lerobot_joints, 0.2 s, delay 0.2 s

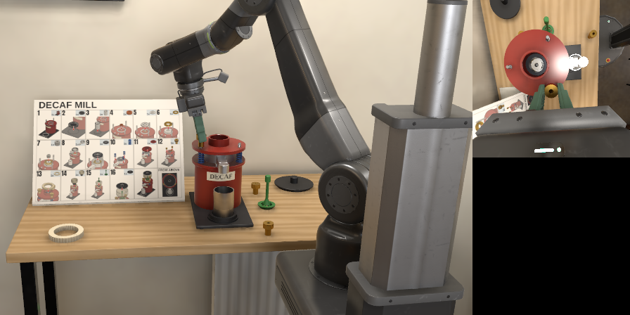R joints -37 42 71 -10 75 131, 553 244 215, 0 -21 -98, -100 1 0, 24. Torso joints 491. Base. Camera -926 435 652, 93 -18 -32, -18 -98 3
{"j1.pos": -37.0, "j2.pos": 41.6, "j3.pos": 70.5, "j4.pos": -9.9, "j5.pos": 75.4, "j6.pos": 130.9, "grip.pos": 22, "t1.pos": 490.8, "forward.pos": 0.0, "left.pos": 0.0, "turn_left.pos": 0.0}

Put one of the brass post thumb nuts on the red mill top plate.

{"j1.pos": -37.0, "j2.pos": 41.6, "j3.pos": 70.4, "j4.pos": -9.8, "j5.pos": 75.4, "j6.pos": 130.9, "grip.pos": 36, "t1.pos": 490.8, "forward.pos": 0.1, "left.pos": 0.0, "turn_left.pos": 0.0}
